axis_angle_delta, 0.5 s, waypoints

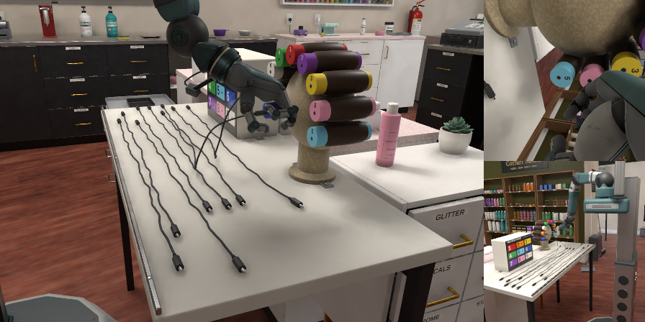R 566 -417 159, 7 -68 -73, 100 5 4, 13, tips 17 27 106, 17 67 108, 7 44 74. Camera 254 -1036 370, 34 87 -36, 93 -36 2

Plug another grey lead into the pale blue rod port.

position: 0.0 0.0 -12.3; rotation: 0.40 -0.25 0.88 0.1; gripper: 1.3; thumb: 0.0 0.0 0.0; index: 0.0 0.1 0.0; middle: 0.0 0.0 0.0
